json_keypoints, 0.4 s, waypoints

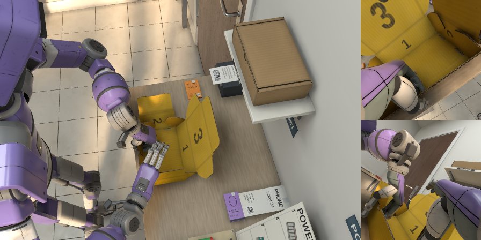R 370 -68 101, 43 61 -67, 38 55 75, 96, tips 12 -37 106, 21 129 107, 4 130 109, -13 130 105. L 328 36 19, -32 1 -95, -95 4 32, 13, tips 16 -33 123, 20 -61 123, 4 -63 123, -13 -63 122. Base. Camera 392 -522 1214, 7 47 -88, 98 -18 -2
{"right": {"points": [318.8, -141.1, 181.1, 348.6, -99.7, 57.9, 392.1, -36.0, 144.5], "thumb": [12.1, -36.9, 105.8], "index": [21.3, 129.2, 107.5], "middle": [3.7, 130.1, 108.9], "ring": [-12.8, 130.0, 104.7]}, "left": {"points": [365.8, 35.0, 132.5, 311.8, 36.7, 24.1, 343.5, 35.2, 13.4], "thumb": [15.6, -33.4, 122.8], "index": [20.3, -60.8, 123.2], "middle": [4.2, -62.9, 123.0], "ring": [-12.6, -63.0, 122.0]}, "base": [0.0, 0.0, 0.000]}

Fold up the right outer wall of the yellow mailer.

{"right": {"points": [309.5, -140.3, 187.4, 338.9, -99.3, 64.0, 383.2, -35.6, 150.3], "thumb": [15.0, -37.1, 104.3], "index": [21.4, 129.5, 107.3], "middle": [3.8, 130.7, 108.6], "ring": [-12.7, 130.4, 104.3]}, "left": {"points": [364.6, 35.1, 124.6, 303.8, 38.0, 19.1, 343.0, 36.1, 4.7], "thumb": [14.5, -30.1, 123.9], "index": [21.4, -65.9, 125.2], "middle": [4.2, -67.0, 125.0], "ring": [-12.6, -63.6, 121.9]}, "base": [-0.1, 0.2, 0.000]}
